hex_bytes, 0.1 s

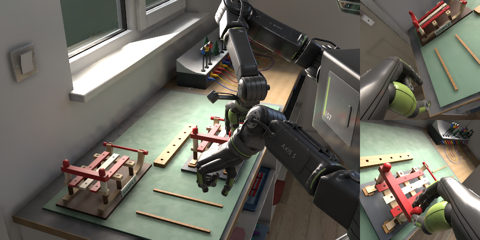R 147 605 1084, -3 100 4, -13 -4 99, 9, tips 14 33 124, 24 58 126, 6 57 125, -10 42 56, -22 42 51. L 69 577 764, 0 100 0, 95 0 -30, 17, tips 15 -24 124, 15 -70 126, 6 -44 74, -10 -40 66, -21 -40 59. Base. Camera 763, -1 46 89, 100 2 0

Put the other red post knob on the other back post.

8027FC8097E28087FEFFF800800800800800800800800800800800800800800800800800800800800800D0F800800800800800800800800800800800800800800800800800800
